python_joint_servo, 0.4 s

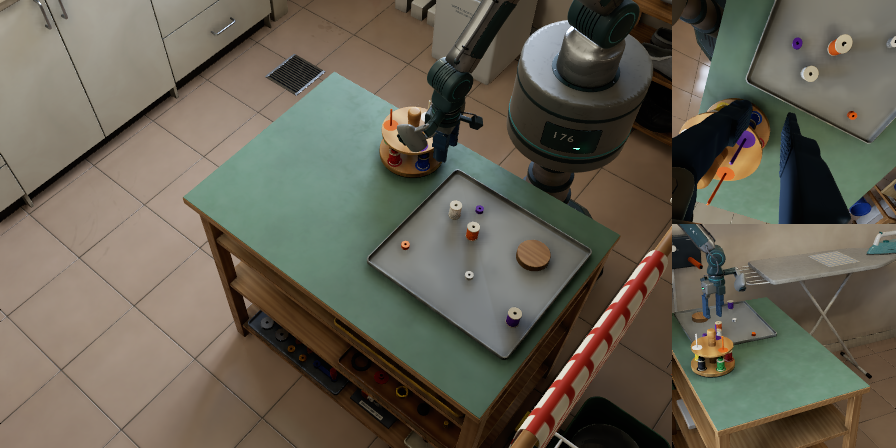R joints 41 28 115 -1 37 66, 398 -316 985, -1 0 -100, 96 -27 -1, 40. Torso joints 247. Base. Camera 1568 -210 2331, -55 -18 -81, -26 96 -4
arm.servo_j([0.708, 0.495, 2.007, -0.009, 0.643, 1.148])
arm.gripper.move(0.040)
torso.move(0.247)
base.move(0.000, 0.000, 0.000)

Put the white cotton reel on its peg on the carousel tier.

arm.servo_j([0.604, 0.567, 1.983, 0.000, 0.598, 0.960])
